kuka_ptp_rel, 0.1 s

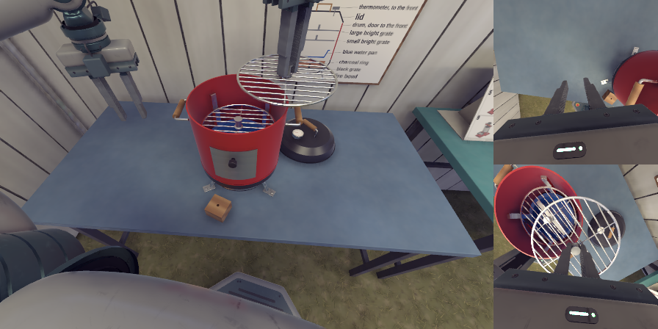R joints 119 7 -93 80 -62 96 19, 570 58 374, 0 -1 -100, 82 -57 1, 21. L joints 118 75 -98 121 106 -103 -104, 447 432 260, 0 0 -100, 49 -87 0, 40. Torso joints 583. Camera 127 23 581, 59 17 -79, 28 -96 0

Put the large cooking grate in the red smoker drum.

R: PTP_REL {A1 -0.05, A2 -1.93, A3 0.48, A4 -0.14, A5 0.26, A6 -0.73, A7 1.36}
R: GRIP(0.1)
